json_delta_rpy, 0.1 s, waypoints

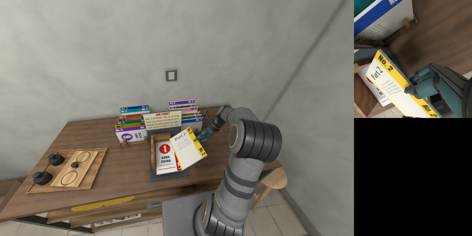R 402 -29 157, -18 90 -40, 8 -39 -92, 0, tips 14 32 105, 18 44 105, 7 45 104. Base. Camera 22 144 695, 73 -13 -67, -17 -99 0

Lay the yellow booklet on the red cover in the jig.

{"arm": {"position": {"x": -17.5, "y": 57.4, "z": -50.0}, "rotation": {"roll": 15.2, "pitch": 3.4, "yaw": -11.4}, "thumb": {"thumb_x": 4.3, "thumb_y": 38.6, "thumb_z": -25.3}, "index": {"index_x": -2.8, "index_y": -24.2, "index_z": -15.5}, "middle": {"middle_x": -3.2, "middle_y": -10.7, "middle_z": -5.6}}, "base": {"forward": -0.1, "left": -0.7, "turn_left": 0.0}}
